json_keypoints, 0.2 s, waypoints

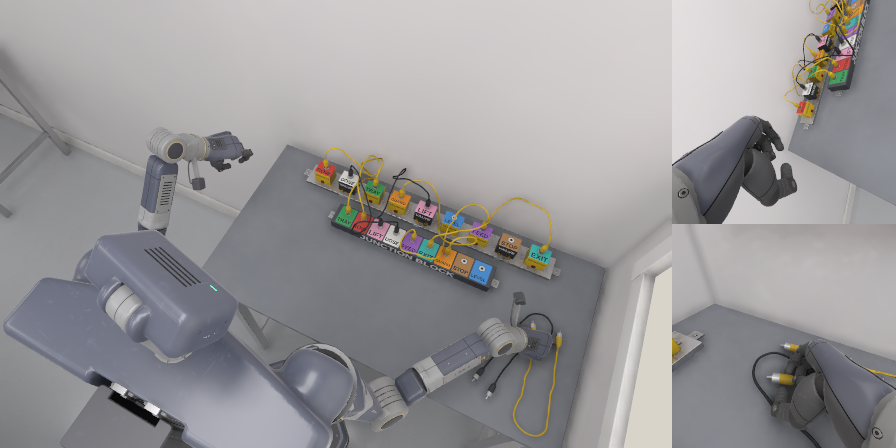R 517 -595 -1, 50 3 -87, 7 -100 1, 10, tips 17 29 106, 17 65 108, 7 43 74, -10 40 66, -21 39 60. L 521 291 228, 23 14 -96, -77 64 -9, 10, tips 17 -29 106, 17 -65 108, 6 -43 74, -10 -40 66, -22 -39 60. Base. Camera -15 -319 1236, 42 24 -87, 45 -89 -3
{"right": {"points": [457.4, -597.9, 103.1, 516.2, -579.5, -1.0, 518.2, -609.8, -0.8], "thumb": [17.5, 29.0, 106.4], "index": [17.5, 65.2, 107.5], "middle": [6.6, 43.5, 74.0], "ring": [-9.9, 39.8, 66.1], "little": [-21.0, 38.7, 60.0]}, "left": {"points": [493.7, 273.6, 343.6, 509.4, 300.2, 226.7, 532.4, 281.1, 229.3], "thumb": [17.3, -29.0, 106.0], "index": [17.5, -65.0, 107.5], "middle": [6.3, -43.2, 74.0], "ring": [-10.2, -40.1, 66.1], "little": [-21.7, -38.6, 59.7]}, "base": [0.0, 0.0, 0.000]}

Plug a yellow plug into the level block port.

{"right": {"points": [457.2, -598.7, 100.3, 515.9, -579.8, -3.7, 518.0, -610.1, -3.6], "thumb": [17.4, 28.4, 106.2], "index": [17.4, 65.0, 107.5], "middle": [6.6, 44.1, 74.6], "ring": [-10.0, 39.8, 66.0], "little": [-20.7, 38.6, 60.0]}, "left": {"points": [494.0, 273.4, 343.5, 509.6, 300.1, 226.6, 532.7, 280.9, 229.2], "thumb": [16.7, -28.6, 106.1], "index": [17.7, -65.1, 107.0], "middle": [6.0, -43.2, 74.6], "ring": [-10.2, -40.1, 66.0], "little": [-21.1, -39.4, 59.0]}, "base": [0.0, -0.1, 0.000]}
